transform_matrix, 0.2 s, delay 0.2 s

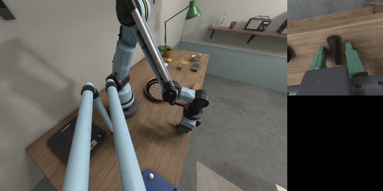R 261 -202 15, 0 0 -100, -70 -71 0, 40. Camera 21 -362 468, 18 67 -72, 97 -26 0
matrix: 0.713 -0.701 0.003 0.261 -0.701 -0.713 0.000 -0.202 0.002 -0.002 -1.000 0.015; gripper: 0.040

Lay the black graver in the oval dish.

matrix: 0.713 -0.701 0.003 0.261 -0.701 -0.713 0.000 -0.202 0.002 -0.003 -1.000 0.015; gripper: 0.001
